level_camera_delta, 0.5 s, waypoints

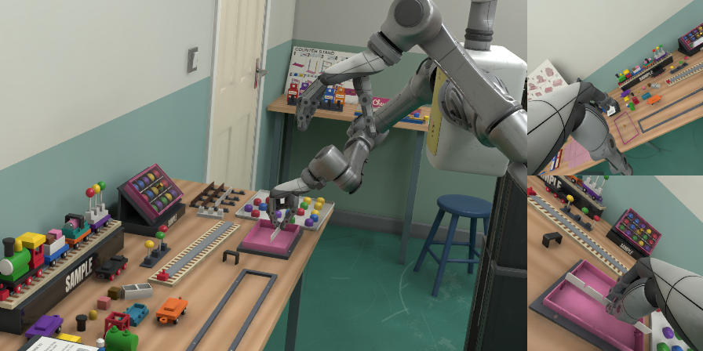R 109 744 2046, -6 100 2, -97 -6 24, 0, tips 17 43 134, 25 56 135, 8 55 135, -11 47 60. L 159 297 1354, 0 100 0, 99 0 -14, 104, tips 9 10 133, 25 -112 135, 6 -113 135, -11 -113 131. Base. Camera 802, 2 28 96, 100 -8 0

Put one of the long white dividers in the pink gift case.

R500505504502496501501t500515494i498492497m498492496r500500500 L500500500500500500500 B500500500
